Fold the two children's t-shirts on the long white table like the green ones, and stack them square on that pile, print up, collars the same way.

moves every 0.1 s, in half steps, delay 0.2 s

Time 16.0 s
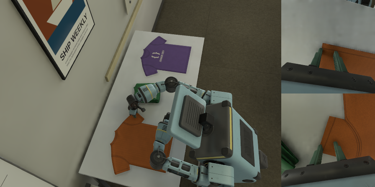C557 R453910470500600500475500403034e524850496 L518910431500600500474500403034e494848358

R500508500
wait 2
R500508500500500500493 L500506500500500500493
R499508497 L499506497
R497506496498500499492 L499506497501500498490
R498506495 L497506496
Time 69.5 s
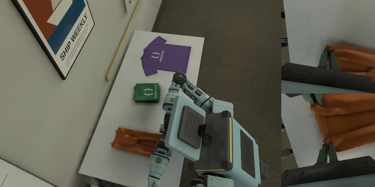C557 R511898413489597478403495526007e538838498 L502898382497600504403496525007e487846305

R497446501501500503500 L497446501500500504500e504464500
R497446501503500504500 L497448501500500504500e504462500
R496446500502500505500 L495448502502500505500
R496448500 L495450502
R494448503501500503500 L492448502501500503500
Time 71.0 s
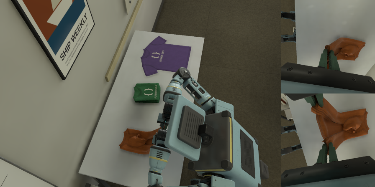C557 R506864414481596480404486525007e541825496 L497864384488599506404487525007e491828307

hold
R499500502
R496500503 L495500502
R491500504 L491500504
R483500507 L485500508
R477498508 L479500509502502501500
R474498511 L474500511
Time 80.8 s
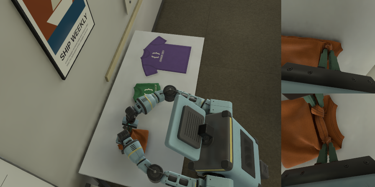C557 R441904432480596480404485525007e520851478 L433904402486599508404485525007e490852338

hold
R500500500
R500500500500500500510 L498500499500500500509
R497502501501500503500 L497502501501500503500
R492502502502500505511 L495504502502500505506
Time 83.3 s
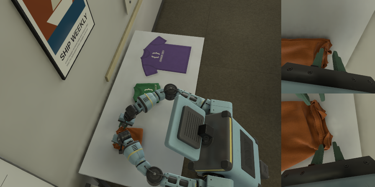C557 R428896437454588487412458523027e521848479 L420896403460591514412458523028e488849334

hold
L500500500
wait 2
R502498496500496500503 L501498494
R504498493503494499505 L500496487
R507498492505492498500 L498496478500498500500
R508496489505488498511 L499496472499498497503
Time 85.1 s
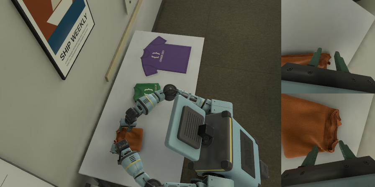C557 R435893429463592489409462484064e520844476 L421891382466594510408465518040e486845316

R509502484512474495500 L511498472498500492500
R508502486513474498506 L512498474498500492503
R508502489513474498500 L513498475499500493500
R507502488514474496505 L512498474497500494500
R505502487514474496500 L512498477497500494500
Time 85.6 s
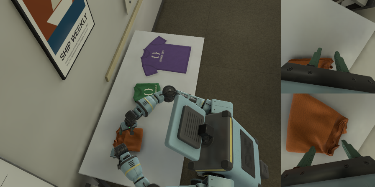C557 R437893425469595492415469457081e518843472 L424891374473596509406472519042e487845309

R507504488514474496506 L514500478498500492500
R506502489514474496500 L512500477499500493500
R506502489514474496504 L511500479499500493500
R504502488511472497500 L511500479498500492500
R504504488511472497503 L511500479498500492500
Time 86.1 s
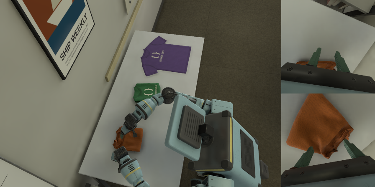C557 R439894421474597497430479432096e516842466 L428890367480598507404479519043e487845303

R505504491510474494500 L510500478499500490500
R505504491508472493503 L510500478499500490500
R503506490507472495500 L511500479499500490500
R502510492507472495500 L510500481498500492500
R502510492507474495500 L510500481496500491500
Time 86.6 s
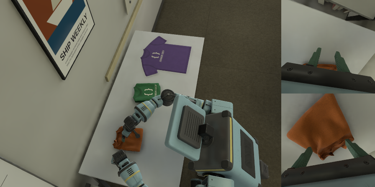C557 R441894419478598500448488415102e515842463 L431890362488599506403487519043e488845301

R502508492507476495504 L510500482497500489500e503492495
R504508493507478495500 L509500484498500492500
R503508495506480497500 L508500486498500495500
R502506496504484497500 L506500489498500495500
R502506496504486497500 L504500493500500496500
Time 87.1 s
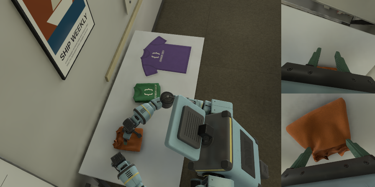C557 R441897416483599502471497404106e514843459 L434890357497600504402496519043e488844298

R499504497504490497500 L503500495500500496500
R499502497503494499500 L503500495
R500500500500496500500
hold
R500500500
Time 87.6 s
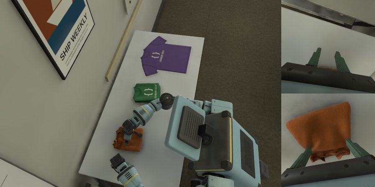C557 R441898416484599503481500402106e513844458 L435890355500600504402499519043e488844298

hold
R500502500
R498510504
R497518505
R496524507
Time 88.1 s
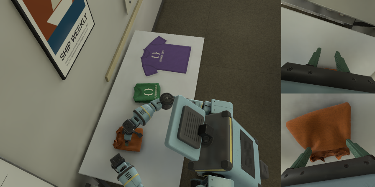C557 R442898416484599503482500402106e513844458 L435890355500600504402499519043e488844298

R495526509501500498500
R497526510
R497520505500498500500
R498512504
R499504502
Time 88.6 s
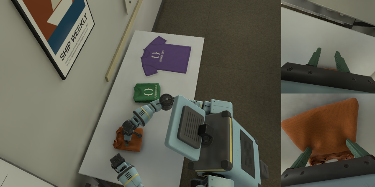C557 R441905418485599503482500402106e513848458 L435890355500600504402499519043e488844298

hold
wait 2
R500502500
hold
R500504500
hold
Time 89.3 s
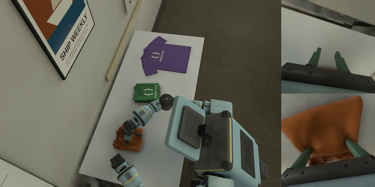C557 R440906418485599503482500402106e513848458 L435890355500600504402499519043e488844298

R500502500
R500502500
R500504500
hold
R500502500
hold
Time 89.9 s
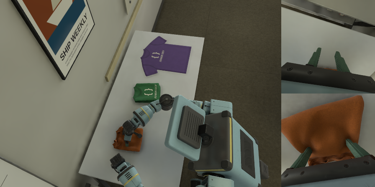C557 R440907418485599503482500402106e513849458 L435890355500600504402499519043e488844298

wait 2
R502502501500502500500
R504502500501504498500
R506504501499506497500
R509502500499508497500
R512502502499512497500
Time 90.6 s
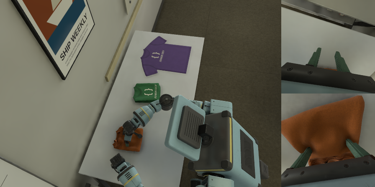C557 R441907418486599503480500402106e513849459 L435890355500600504402499519043e488844298

R514502503498514495500
R516502504498514495500
R516502504498514495500
R514502503498514495500
R514504503498514495500
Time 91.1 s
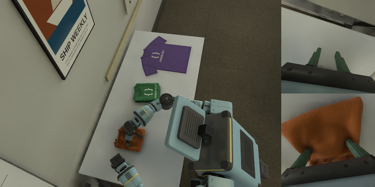C557 R445908419490599504469500405106e513849460 L435890355500600504402499519043e488844298

R514504503497514496500
R513502505497514496500
R512502504497514496500
R512502504497516496500
R512502504497516496500
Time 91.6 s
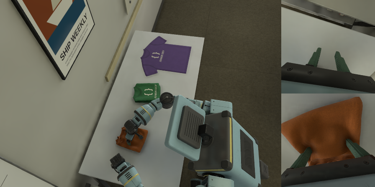C557 R449908420495600503455500410106e514849463 L435890355500600504402499519043e488844298

R513502505497514496500
R513502505499514497500
R511502506499514497500
R511502506497514496500
R511504506496514498500
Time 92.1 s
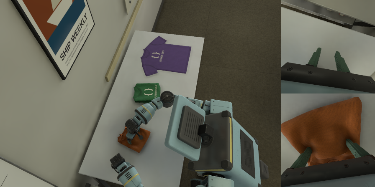C557 R452908421498600502443500418106e515849465 L435890355500600504402499519043e488844298

R507504504498512499500
R505502503499510497500
R504502502499508497500
R504502502
hold
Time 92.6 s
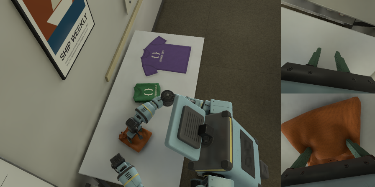C557 R454909422500600501435500424105e515849467 L435890355500600504402499519043e488844298

hold
hold
hold
hold
hold
hold
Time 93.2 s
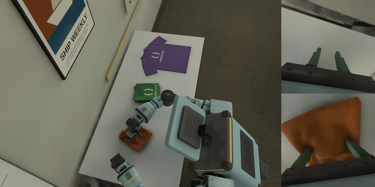C557 R454909422500600501435500424105e516849468 L435890355500600504402499519043e488844298

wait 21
R500504500500502500500
R502504501500504500500
R504502502500506500500
R504502505500508500500
R506502506500512500500
R507502504499514502500
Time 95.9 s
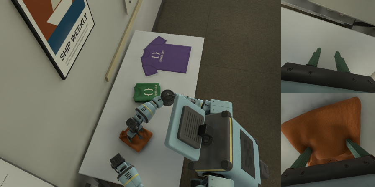C557 R455909423500600501432501427105e516849468 L435890355500600504402499519043e488844298

R509504505499514502500
R509504505500516500500
R511502506500520500500
R512502507498522499500
R511504508498522499500
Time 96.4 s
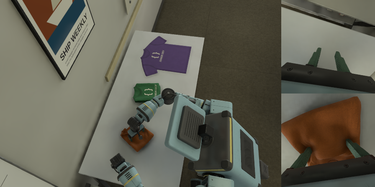C557 R457909424500600501421500439105e517849471 L435890355500600504402499519043e488844298

R510504507500522500500
R510502507500520500500
R512502507500520500500
R512504507500522500500
R510504507500522500500
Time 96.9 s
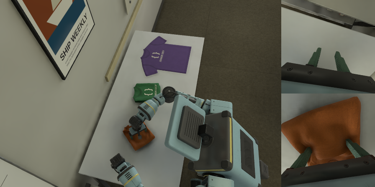C557 R460909426500600500411500455105e519849475 L435890355500600504402499519043e488844298

R509502509500522500500
R509502509499522502500
R510504507499522502500
R510504507498522499500
R510502507498522499500
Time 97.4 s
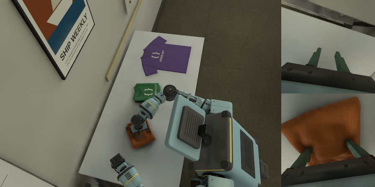C557 R462909428499600500404499473105e520848478 L435890355500600504402499519043e488844298

R507502508500522500500
R507504508500522500500
R509504509500522500500
R509502509500520500500
R507502508500520500500
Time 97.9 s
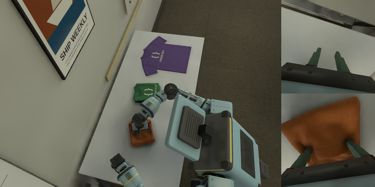C557 R465909430500600500400500495105e522848481 L435890355500600504402499519043e488844298

R507504508500522500500
R507502508500522500500
R509502509500522500500
R506504510500522500500
R506504510500522500500
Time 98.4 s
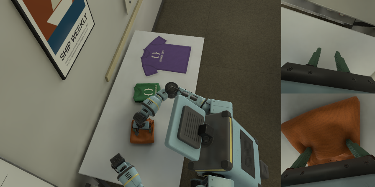C557 R467908432500600500401500513105e524848483 L435890355500600504402499519043e488844298

R507502508500520500500
R507502508500520500500
R504502509502518501500
R502502508502516501500
R503502506500514500500
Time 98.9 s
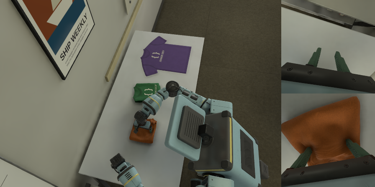C557 R469909435500600500406500533105e526848486 L435890355500600504402499519043e488844298

R503504506500512500500
R502504505500510500500
R501502503500508500500
R501502503
hold
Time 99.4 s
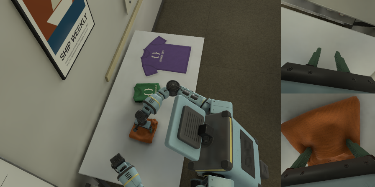C557 R469909436500600500409500542105e526848487 L435890355500600504402499519043e488844298

hold
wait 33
R500502500502502501500
hold
R501504503500504500500
R500502504499506502500
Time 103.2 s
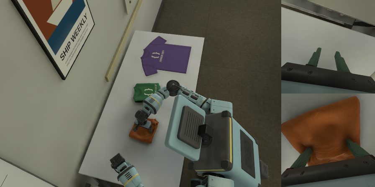C557 R470909436500600500410500544105e527848487 L435890355500600504402499519043e488844298

R500502504499510502500
R502504505500512500500
R503504506500514500500
R503502506502516501500
R503502506502518501500
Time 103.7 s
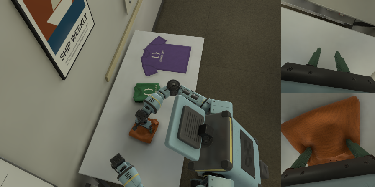C557 R470909438500600499415500553105e528848489 L435890355500600504402499519043e488844298

R503504506500520500500
R504502509500522500500
R504502509500522500500
R504502509502522501500
R504504509502522501500
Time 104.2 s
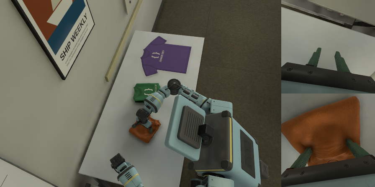C557 R472909439500600500426500568106e529848490 L435890355500600504402499519043e488844298

R504502509500522500500
R502502508500522500500
R502502508500522500500
R502502508502522501500
R503502511501524503500
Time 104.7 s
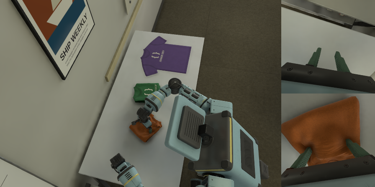C557 R473909442500600500442500581106e530848492 L435890355500600504402499519043e488844298

R503502511499524502500
R501502510500522500500
R502502508500522500500
R502502508500522500500
R502502508500522500500
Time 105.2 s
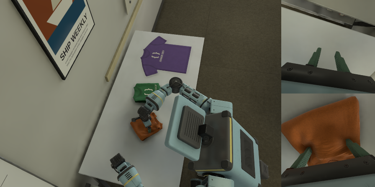C557 R474909444499600500458500591106e532848494 L435890355500600504402499519043e488844298

R502504508500522500500
R502502508500522500500
R502502508500522500500
R502502508502524501500
R502504508502524501500
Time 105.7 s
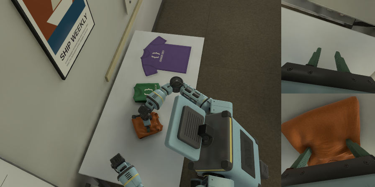C557 R475908446499600499478500597106e533849495 L435890355500600504402499519043e488844298

R502502508500522500500
R502502508500522500500
R502504508500522500500
R502504508500520500500
R501502507500516500500
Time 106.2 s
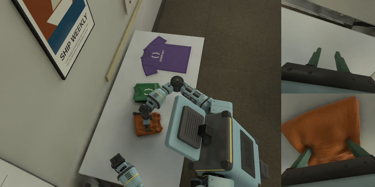C557 R476909448499600500500500600106e535849497 L435890355500600504402499519043e488844298

R499502506500514500500
R500502504500512500500
R500502504500512500500
R501502503501508498500
R501504503501506498500
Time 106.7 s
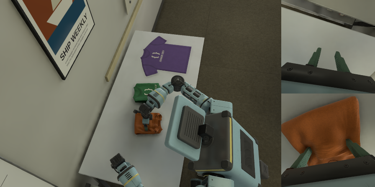C557 R476909449499600500513501599105e536849498 L435890355500600504402499519043e488844298

hold
hold
hold
R499488502500500500497
R499476502500500500492
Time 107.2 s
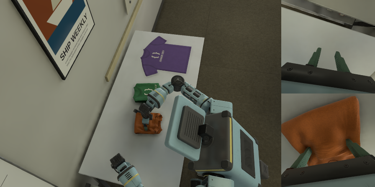C557 R476909449500600500516500599106e536849498 L435890355500600504402499519043e488844298

R497464501
R495456502500496500492
R492456502500488500494
R491460504500480500494
R489464508503478499500
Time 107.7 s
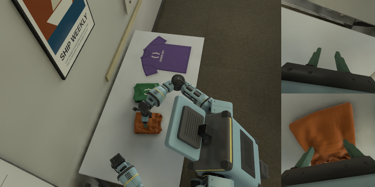C557 R475900450500600500514500599090e536846498 L435890355500600504402499519043e488844298

R485470510502478501488
R485476510500480500500
R489486508500486500500
R494494503
R497498501500498500500
